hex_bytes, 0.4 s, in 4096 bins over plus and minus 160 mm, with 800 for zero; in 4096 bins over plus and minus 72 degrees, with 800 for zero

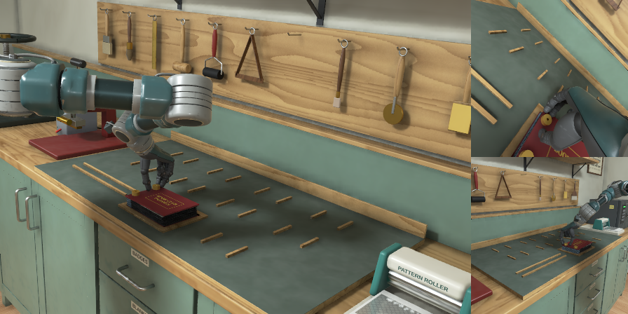R -199 541 1364, 1 100 1, 59 -2 81, 31, tips 15 25 125, 24 70 126, 6 70 125, -10 41 65, -22 39 58. Base. Camera 612, 2 31 95, 100 -6 0

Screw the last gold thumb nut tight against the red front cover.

7F080880C80D80946CAE38008008008008008008008008008007F58138017FA80D800800800
